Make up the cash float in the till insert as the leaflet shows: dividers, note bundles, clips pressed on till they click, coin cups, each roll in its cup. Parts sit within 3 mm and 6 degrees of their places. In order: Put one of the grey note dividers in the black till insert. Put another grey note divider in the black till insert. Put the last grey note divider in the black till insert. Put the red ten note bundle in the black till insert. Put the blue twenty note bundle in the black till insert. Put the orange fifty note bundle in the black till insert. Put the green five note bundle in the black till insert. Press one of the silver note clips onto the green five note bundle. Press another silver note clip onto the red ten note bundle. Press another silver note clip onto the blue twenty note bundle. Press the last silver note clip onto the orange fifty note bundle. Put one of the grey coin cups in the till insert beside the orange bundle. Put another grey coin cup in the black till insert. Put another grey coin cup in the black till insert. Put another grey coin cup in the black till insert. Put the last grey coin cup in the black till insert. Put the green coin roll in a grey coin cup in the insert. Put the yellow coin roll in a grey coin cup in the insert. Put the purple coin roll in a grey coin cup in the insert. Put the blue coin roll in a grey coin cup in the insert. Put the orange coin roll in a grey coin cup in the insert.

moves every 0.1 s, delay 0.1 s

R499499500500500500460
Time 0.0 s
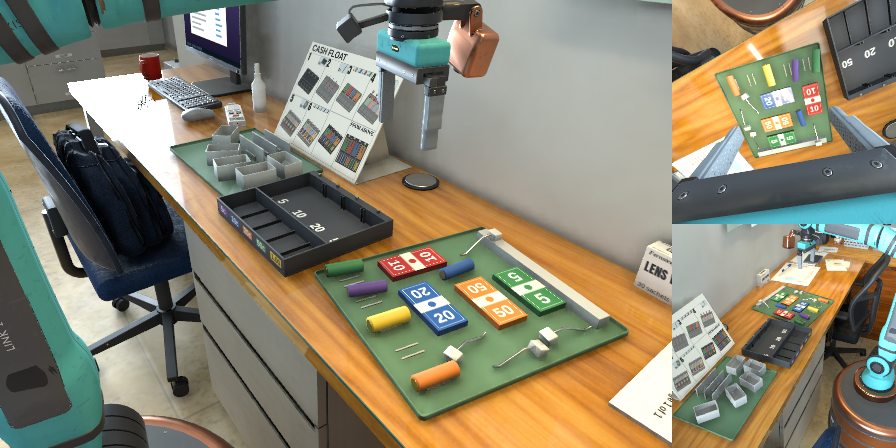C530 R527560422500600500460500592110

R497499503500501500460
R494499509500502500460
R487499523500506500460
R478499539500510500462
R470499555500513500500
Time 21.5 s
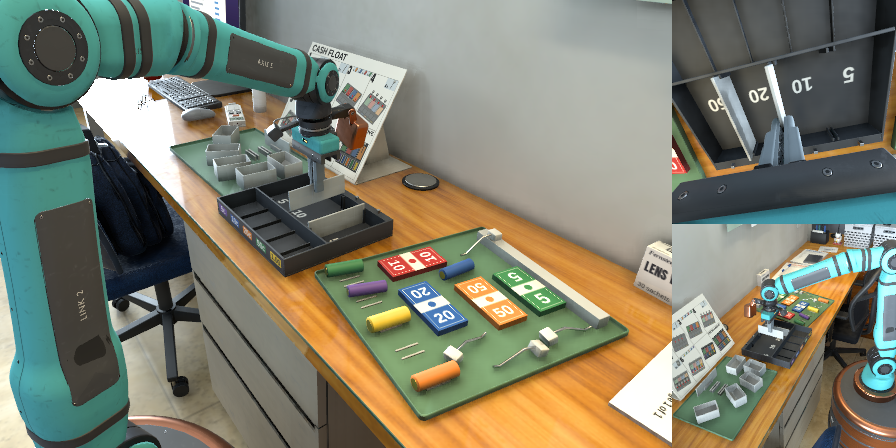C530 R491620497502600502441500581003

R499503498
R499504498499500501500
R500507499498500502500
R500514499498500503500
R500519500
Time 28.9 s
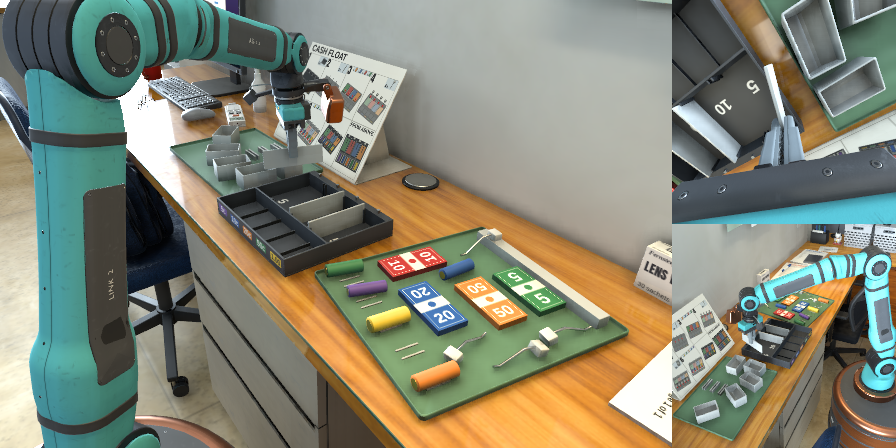C530 R477614527503600502467500595003

R511503458500477499500
R507509474499486499500
R503512487499493499500
R500513495
R499508498
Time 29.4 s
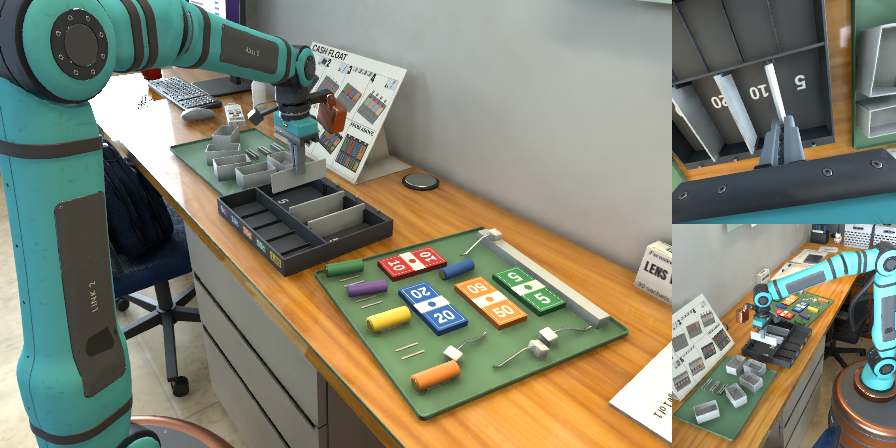C530 R481617512504600502442501582003

R499503499
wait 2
R500501499501500500500
R500503499502499500500
R500504499
R500504498
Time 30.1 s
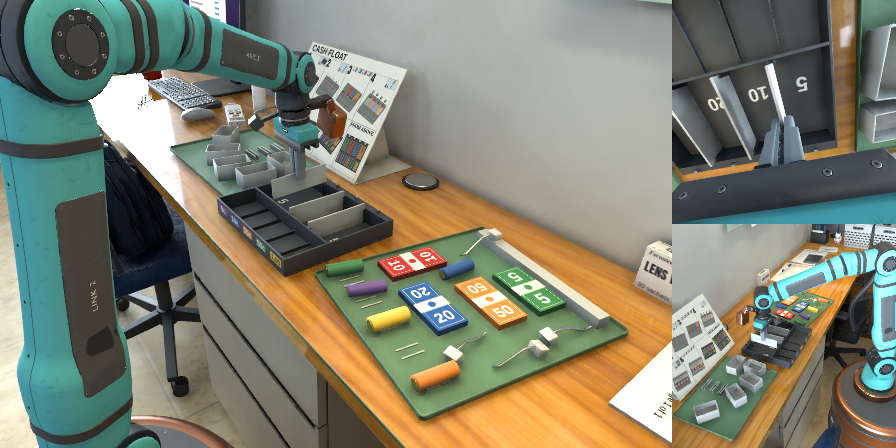C530 R481620512504600503442500581003

R499504498
R498504497
R498507498498501503500
R499510498497500504500
R500516499497500504500
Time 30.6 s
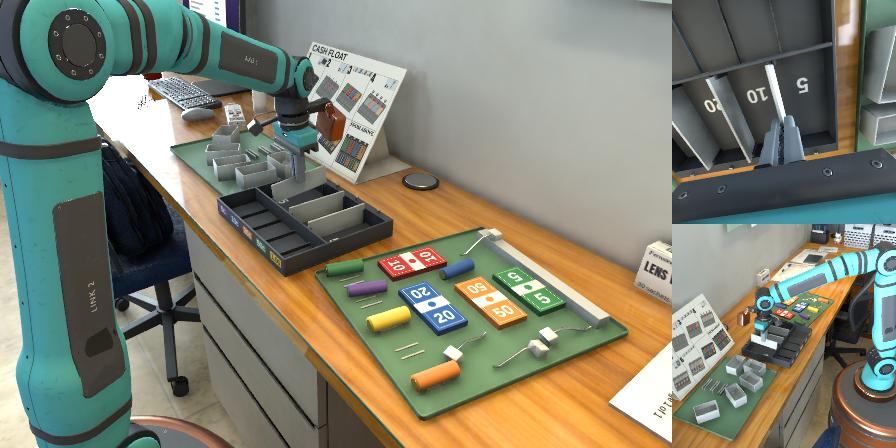C530 R480622512504600504441499581003

R501521499498500503500
R501521499
R501521499
R501520500
hold
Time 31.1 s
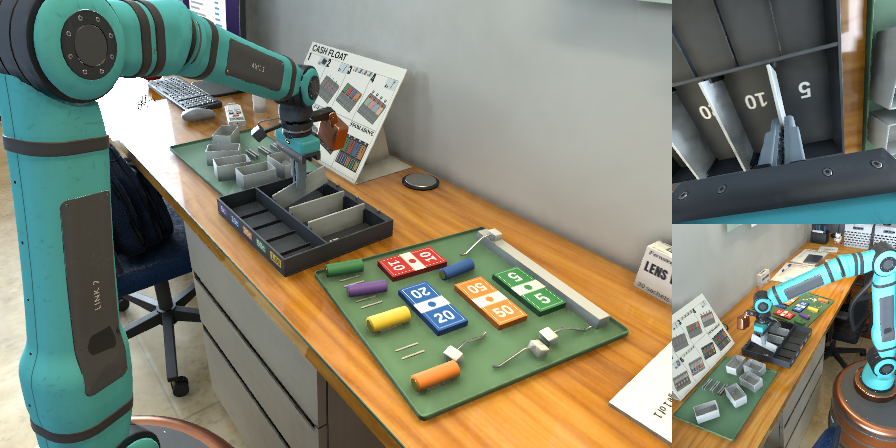C530 R481626512500600502442499581004

R500513499
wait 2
R500507499
R500503499
R500494499
R500485499
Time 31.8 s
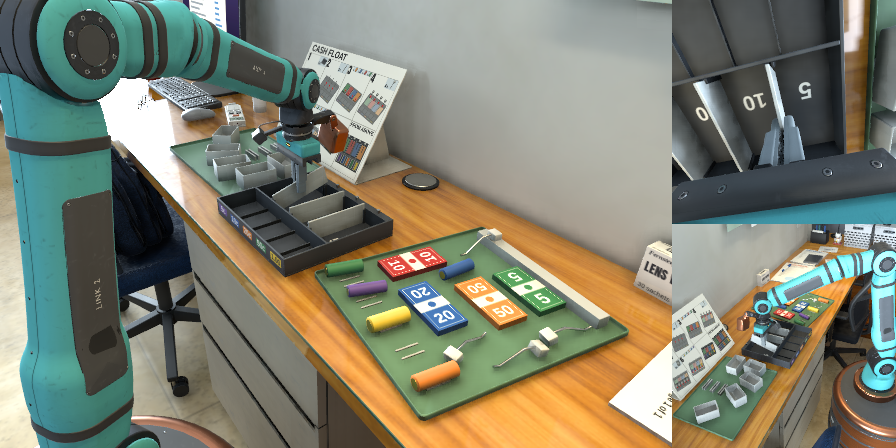C530 R481627512500600502441499581003

R500478499
R499476498
R499481498
R499488499
R500493499
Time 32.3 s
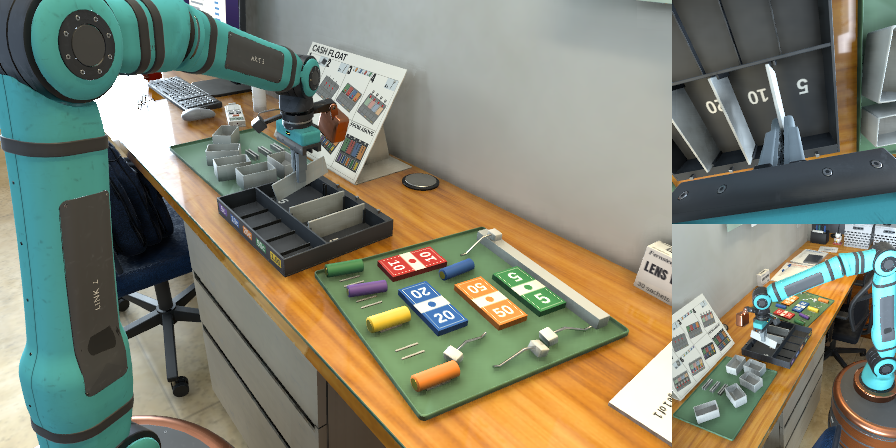C530 R481620512500600501441499581003

hold
hold
hold
R499500499500500499500
R499502499500500498500
R500504499
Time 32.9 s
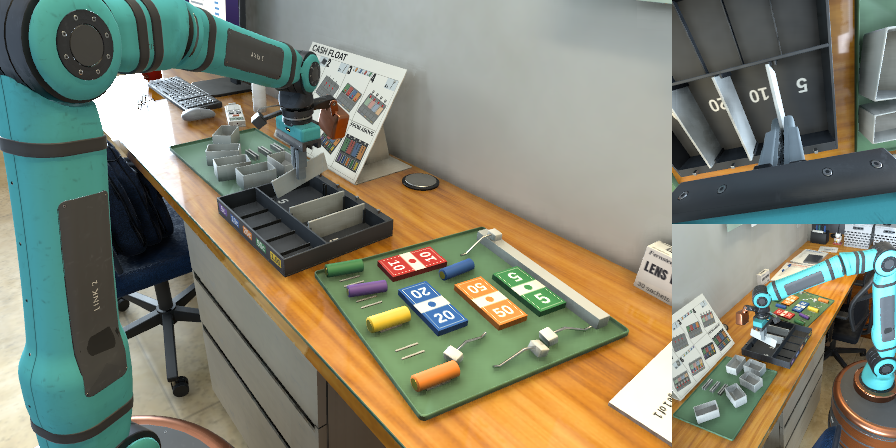C530 R481619512500600501441499581003

R500504499501500498500
R499503498
R498502498
R498504498499500501500
R500508499498500503500
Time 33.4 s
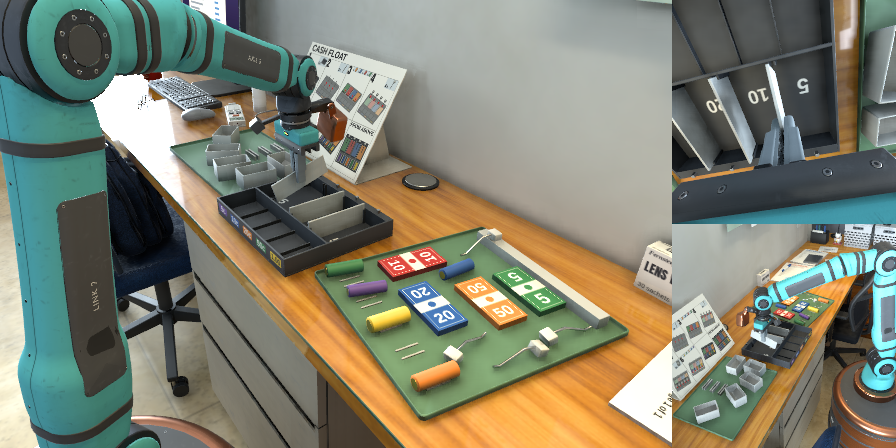C530 R481621512503600502441500581003

R500514500498500504500
R501518500498500503500
R500518499
R500515499
R499510498
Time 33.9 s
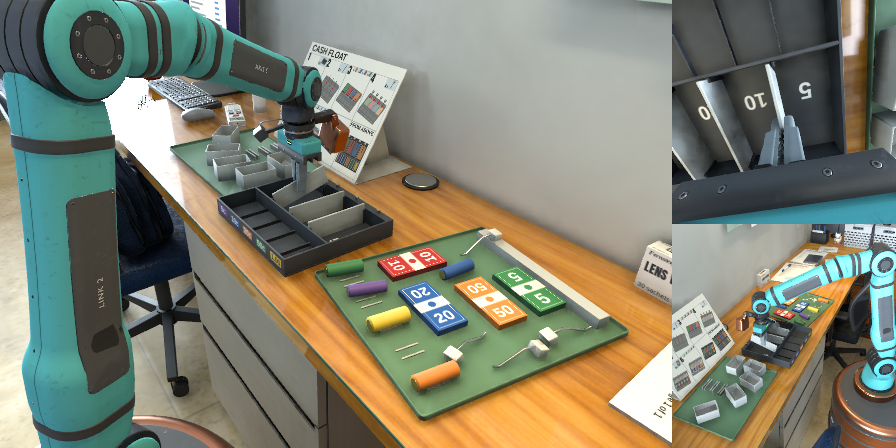C530 R481627512499600499441500581004

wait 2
R499506499
R499502499
R499493499
R499484499
R499477498
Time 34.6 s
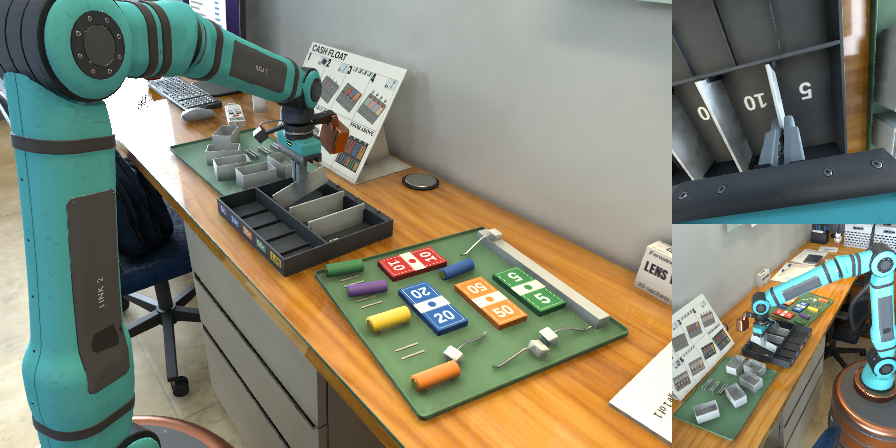C530 R481627512499600499441500581003

R499475498
R500481498
R500488499
R500494499
hold
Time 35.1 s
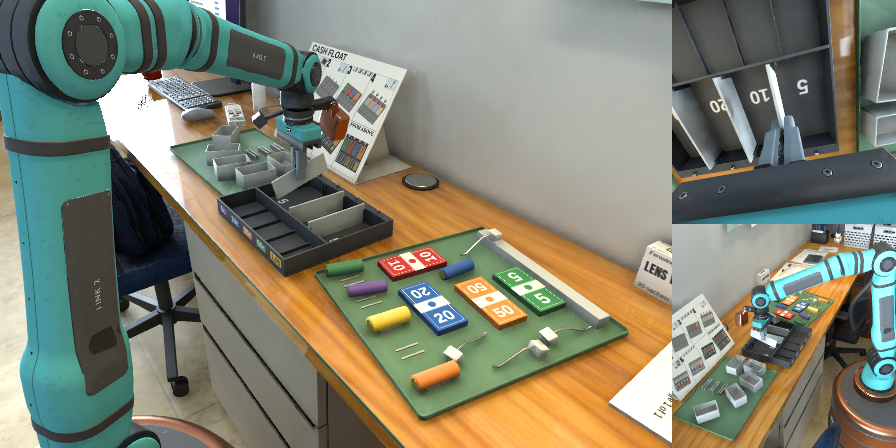C530 R481619512499600499441500581003

hold
hold
R498498498496500505500
R498498498493500511500
R498501498490500514500
R498503498490500514500
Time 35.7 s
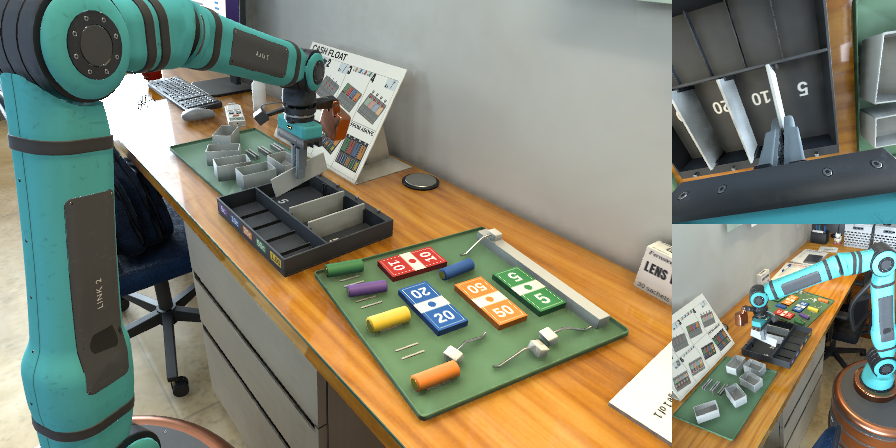C530 R480619512494600495441500581003

R498503498493500509500
R499501498497500505500
hold
R499498499
hold
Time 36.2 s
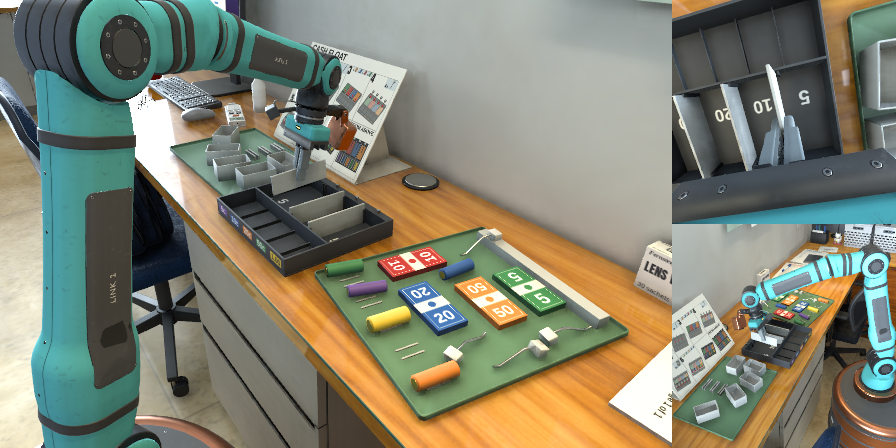C530 R480620511480597486441500581003

hold
hold
R500501499
R499503499499500500500
R499505499
R499505499
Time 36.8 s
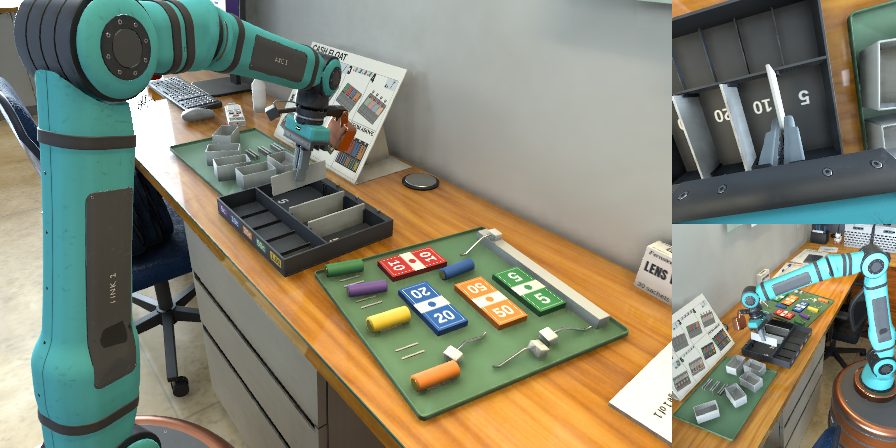C530 R480621512480597486441500581003

R499504498
R498502498
R498504498499500501500
R499507499498500503500
R501514500
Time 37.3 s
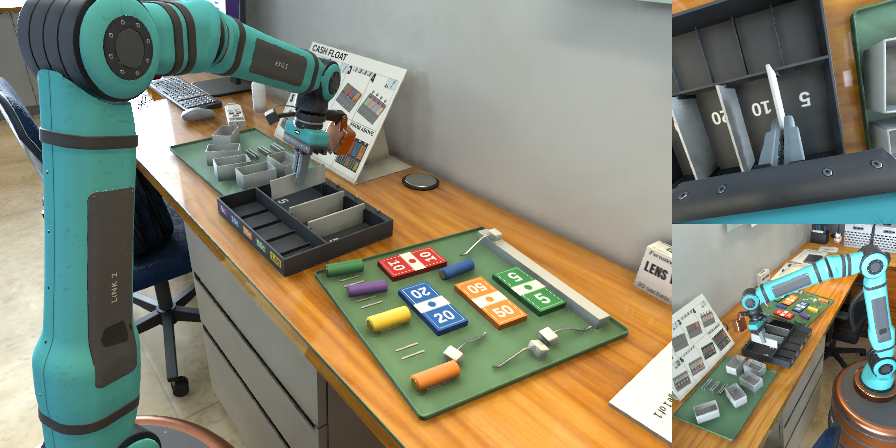C530 R479623511480597485441501581003

R501519500499500503500
R500519499
R499515499
R499507499500500500500
hold
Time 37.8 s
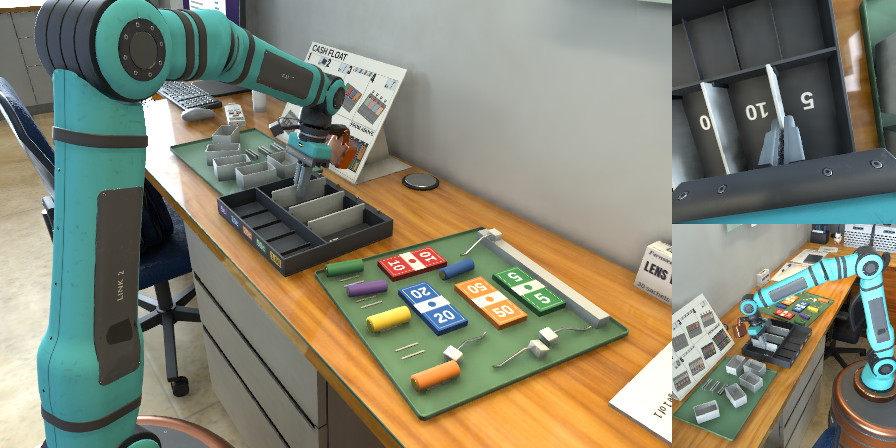C530 R480631511477596483442500581003

hold
hold
R499499500500500500514
R499499500500500500513
hold
hold
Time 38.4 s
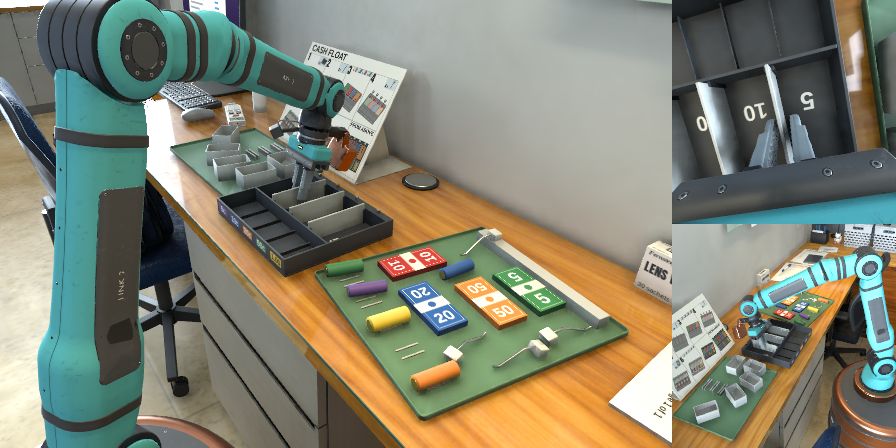C530 R479632512477596482442501581016

R500493498
R500485498
R500474498
R501465497501500499500
R507466489502501497500
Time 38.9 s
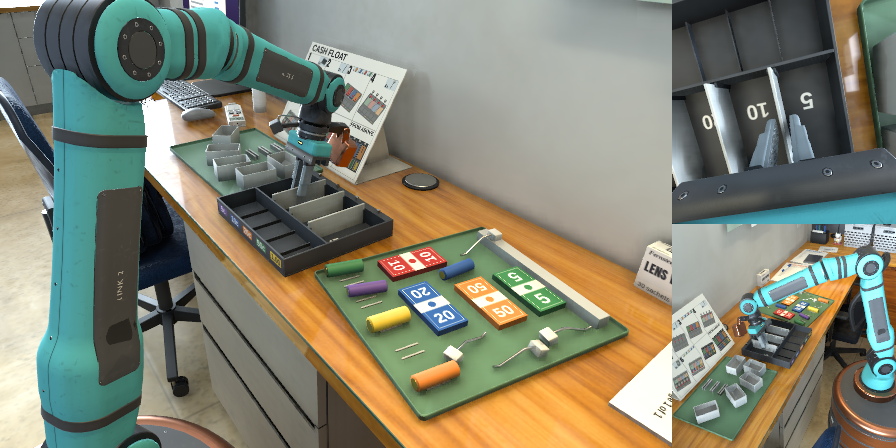C530 R480628511477596482442501581016

R516475476504502494500
R527486460507503490540
R537495446509504487540
R543498437510504484540
R546499433511505482533
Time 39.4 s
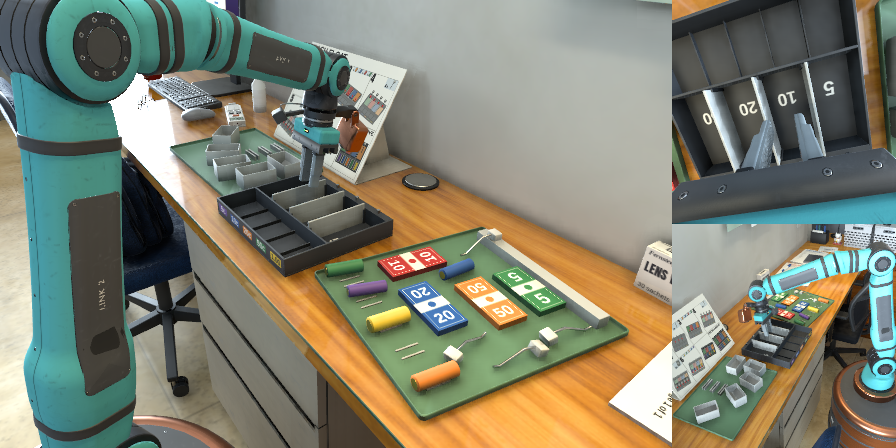C530 R488618500486599491444500583039

R547499433511505482500
R547498432510505481500
R547499432510505481500
R547499432509504481500
R544504435509504482500
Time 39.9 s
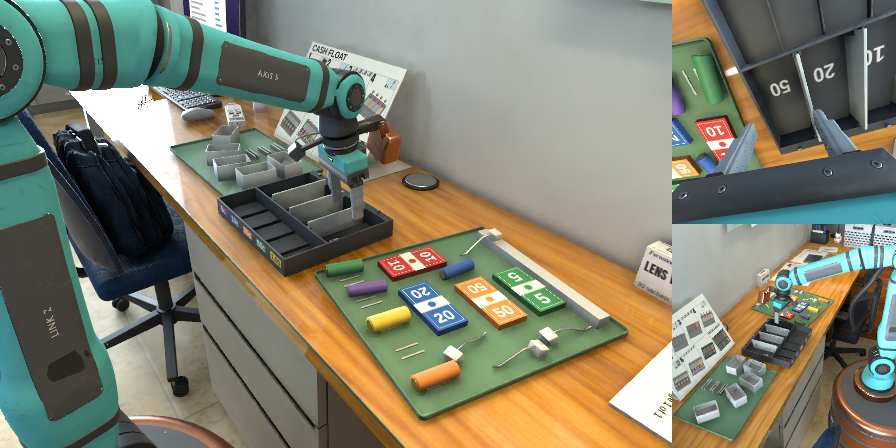C530 R509618470512599507451500587072

R540512441507504483500
R532518453506504486500
R522519468504503490500
R512514482
hold
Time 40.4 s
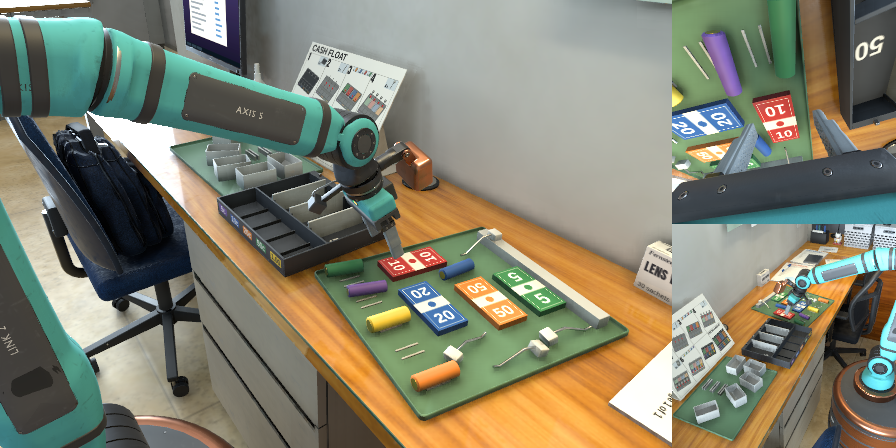C530 R526623447534592517456499590072

R501502497
hold
hold
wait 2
R499499500
hold
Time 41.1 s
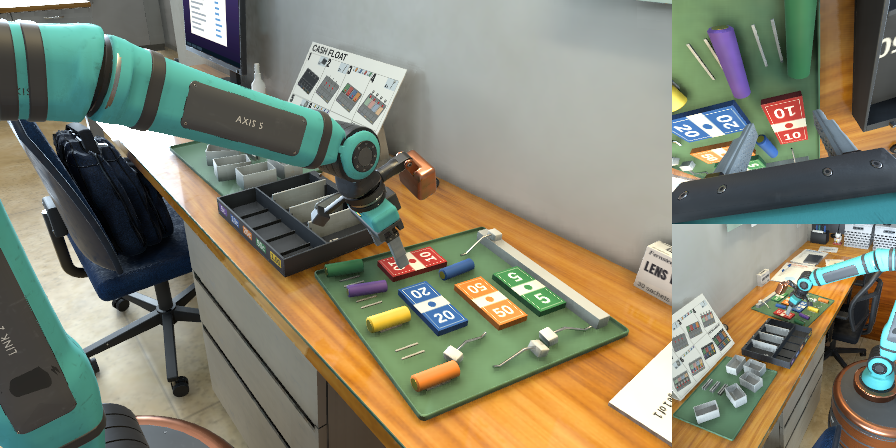C530 R527626445536592517457500590072

R499500500
hold
R499499500
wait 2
R499504500
R499511500
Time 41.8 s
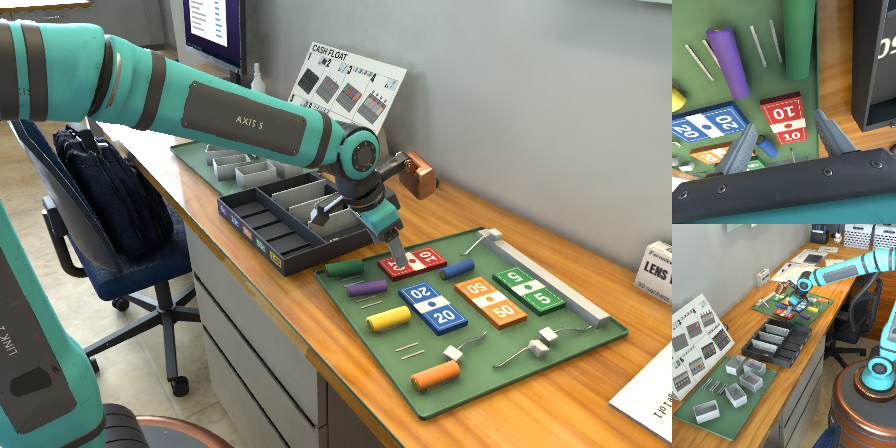C530 R527626445536592517457500590072

R499518500
R499521499
R499518499
R499513499
R499506500
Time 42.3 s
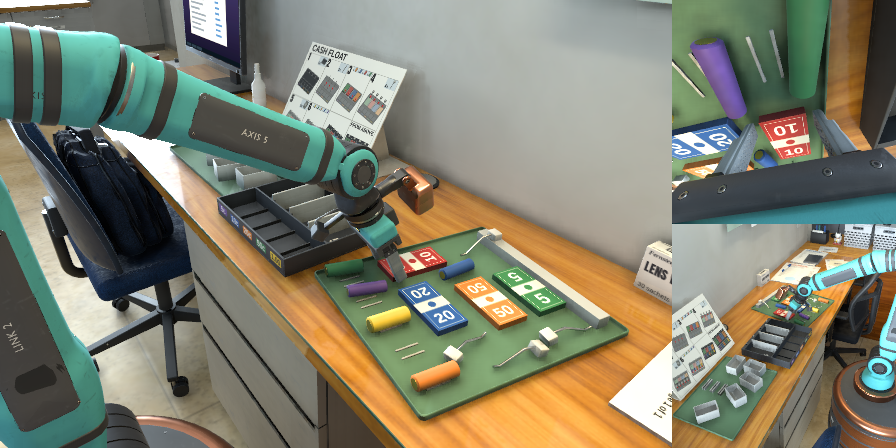C530 R527634445536592517457500590072

hold
hold
hold
R500499499500499499460
R500499499500500499460
R499499499500500500460
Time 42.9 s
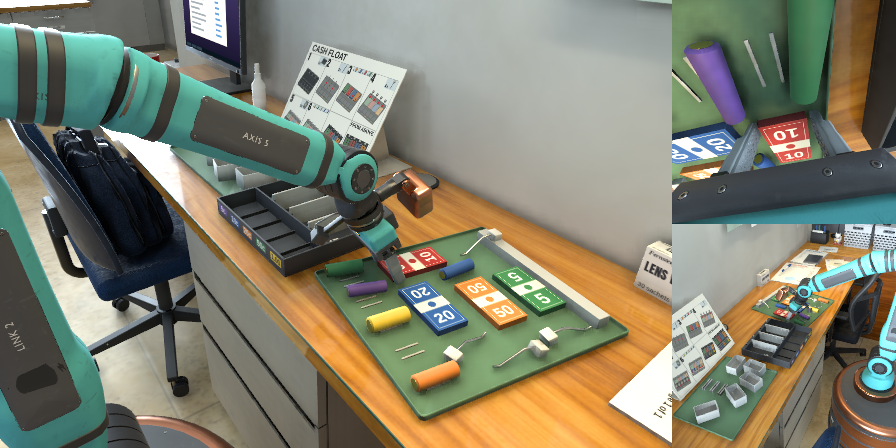C530 R527635445537591517456500590058

R499499499500500500490
R499499500500500500490
R499499500500500500490
R499497500
R500491499
R499481500
R498467502
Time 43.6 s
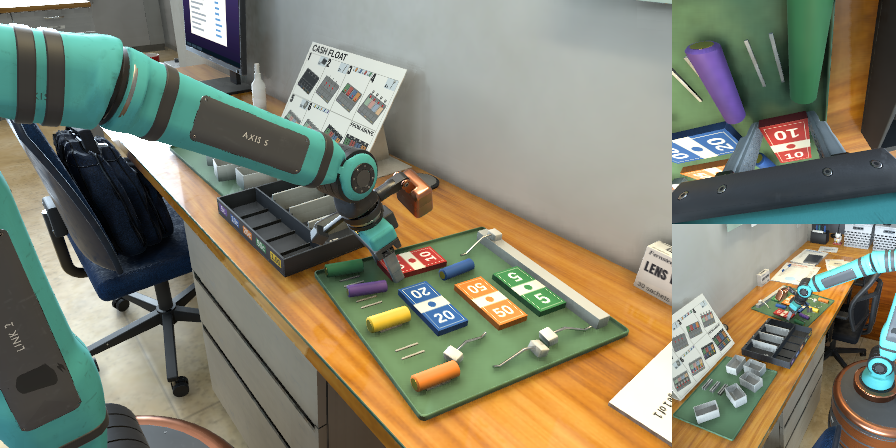C530 R527634445536592517456500590057

R494455506500499501500
R484450517499498503500
R473450529497497506500
R461458543496496508500
R454468551495495510500
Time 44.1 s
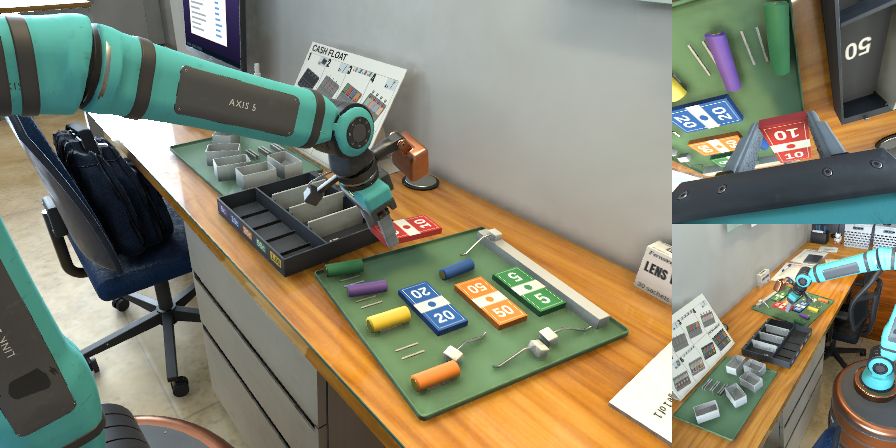C530 R522616450533593517455500589057

R450481556495495511500
R448491557494495512500
R448498557494495512500
R448500557494495512500
R449500556494495511500
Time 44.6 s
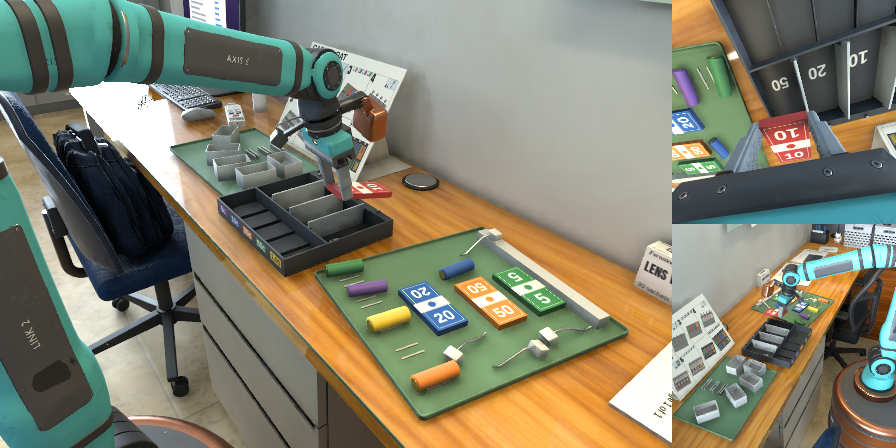C530 R501608474517598509448501586057

R451500552494495511500
R459502545495496509500
R468504535496497508500
R480506522
R488508510
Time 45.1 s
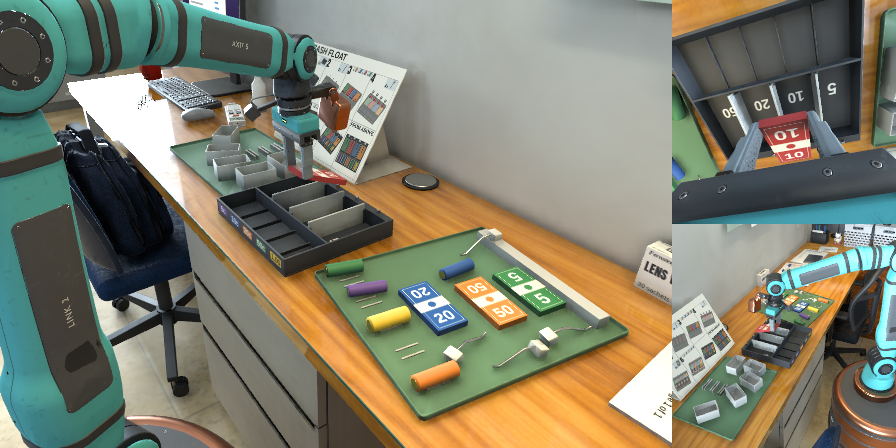C530 R481609496503600501443501582057

R495507503
hold
hold
hold
hold
